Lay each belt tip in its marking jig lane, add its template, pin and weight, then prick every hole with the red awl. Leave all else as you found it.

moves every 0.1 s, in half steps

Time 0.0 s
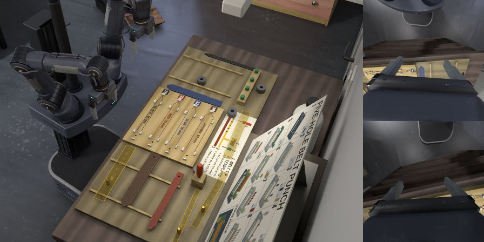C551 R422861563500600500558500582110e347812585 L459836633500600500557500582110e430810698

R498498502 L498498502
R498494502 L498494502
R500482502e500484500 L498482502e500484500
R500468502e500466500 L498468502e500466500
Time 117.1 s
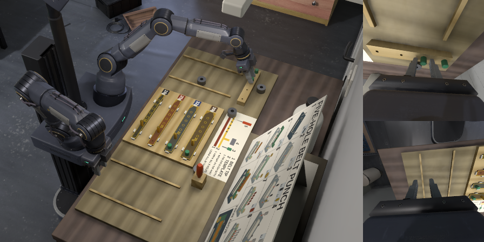C551 R430838473500600500543500590030e372788525 L580871616538591486534500594031e481808639

hold
L498498502500500500480
hold
L498500502
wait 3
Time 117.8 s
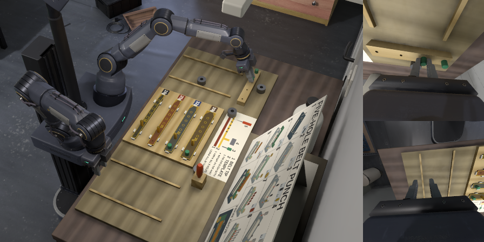C551 R430838473500600500543500590030e372788525 L580871616538591486534500594016e481808639

hold
hold
L498484500
L496468500
L488454495500502500500
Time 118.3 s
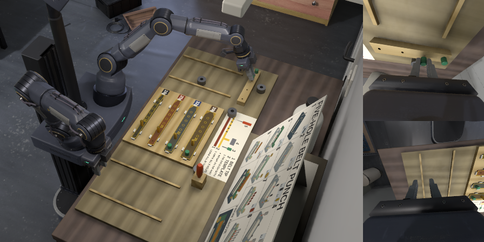C551 R430838473500600500543500590030e372788525 L580868616538591486534500594016e480808639

L479448486
L453464465500504500500
L427484446500506500500
L406494432500506500500e433450489
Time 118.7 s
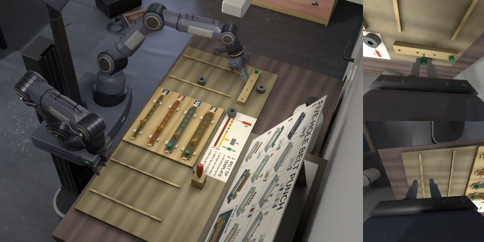C551 R430838473500600500543500590030e372788525 L568861607538591484538500593016e473801638

L397498425500506500500
L397500423500506500500
L396500421500508500500
L396498421500508500500
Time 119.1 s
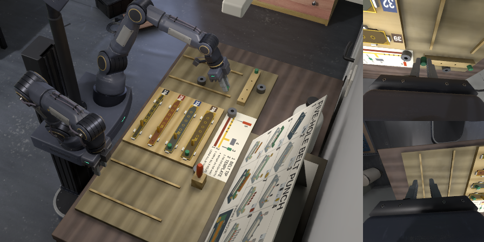C551 R430838473500600500543500590030e372789525 L546861590538591483542500591016e458792637

L395498423500508502500
L397498425500506502500
L395500423500506500500
L397500423500508500500
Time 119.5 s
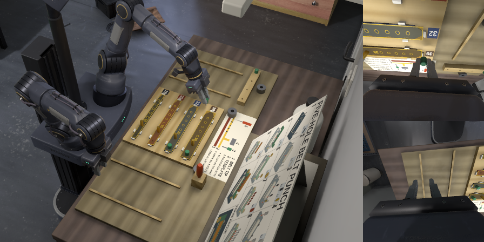C551 R430838473500600500543500590030e372789525 L524861573537591481547499588016e448788636

L397498423500508502500
L397498423500508502500
L397500423500506500500
L395500423500506500500
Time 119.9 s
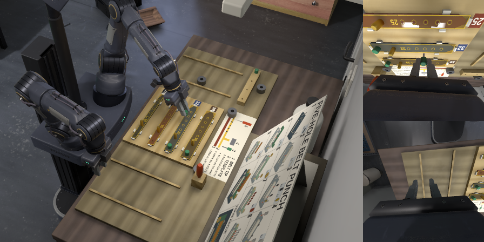C551 R430838473500600500543500590030e372789525 L502861555536591479551499586016e441787632

L395500423500508500500
L397498425500508500500
L399498425500508502500e464504456
L408500432498506502500
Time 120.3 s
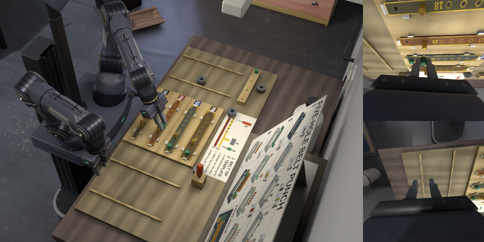C551 R430838473500600500543500590030e372789525 L480861538534591478556499583016e434787624

L425504446498504500500
L453512467500504500500
L477518486
L492514497
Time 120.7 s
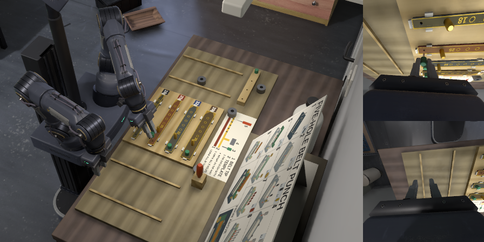C551 R430838473500600500543500590030e372789525 L471864531534591477557499582016e430788617

hold
hold
hold
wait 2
L501500506
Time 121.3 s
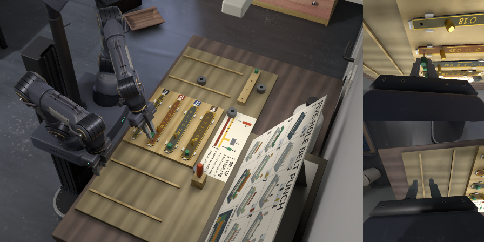C551 R430838473500600500543500590030e372789525 L471864531533591477558500582016e430788617

hold
hold
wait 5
L498502502498500500500
L498504502
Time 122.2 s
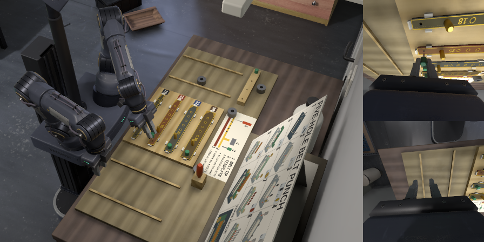C551 R430838473500600500543500590030e372789525 L472864532533591477557500582016e430788617

L500506502
L500506502
L500506502
L498506504
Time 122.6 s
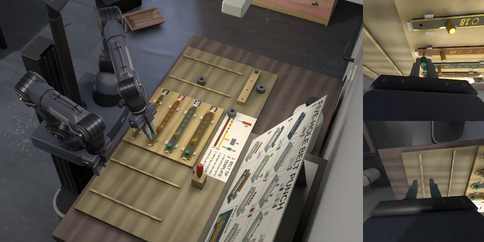C551 R430838473500600500543500590030e372789525 L472866531533591476558500582016e430788617

L498508504
L498508504
L500510502
L500510502
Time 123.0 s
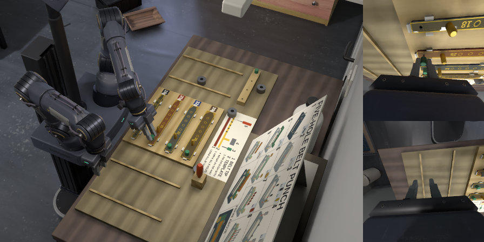C551 R430838473500600500543500590030e372789525 L471868532533591476557500582016e430789616

L500510504
L500510504
L498508502
L498504502500500500518
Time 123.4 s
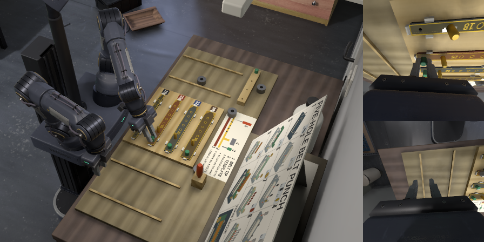C551 R430838473500600500543500590030e372789525 L472871532533591476557500582016e430789615

hold
L500500504
hold
hold
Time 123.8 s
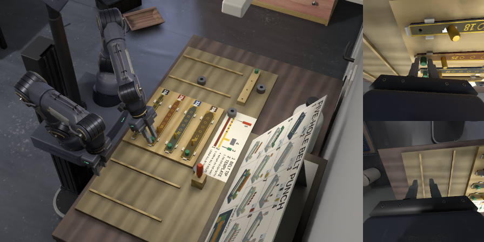C551 R430838473500600500543500590030e372789525 L472871532533591477557500582029e430789615

hold
hold
hold
R494498495 L498484504
R490498483 L502468504
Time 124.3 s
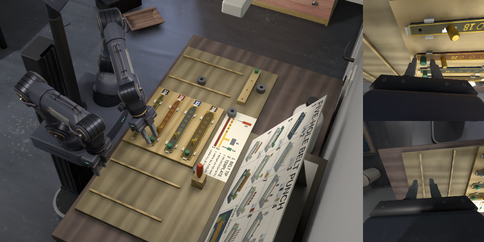C551 R430838472500600500543500590030e372789524 L472870532533591477557500582034e430789616

R479498466 L511454513500500500497
R473498449 L527446527500498500500
R468498440 L553452550500496500500
R472498445 L577468568500494500500
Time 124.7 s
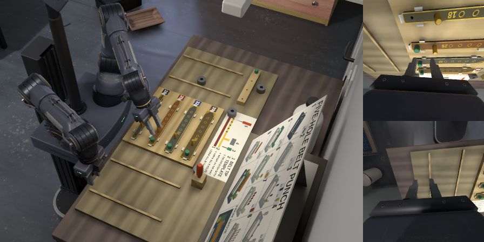C551 R425838462500600501543499590030e376789522 L478860537534591477556500583034e432787622

R478498460 L592482580500494500500
R486498476 L592492582500494500500
R491498491 L592496582500494500500
R496498500 L592498582500494500500
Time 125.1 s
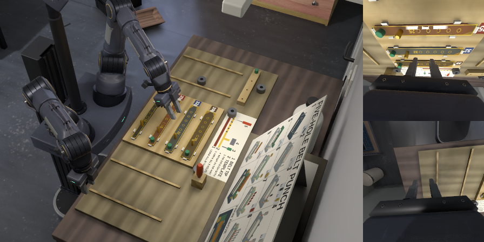C551 R422838455500600501543499590030e379790520 L498857554534591478553500585031e439786633

L594500584500492500500
L596500584500492498500
L594498582500494498500
L594498584500494500500
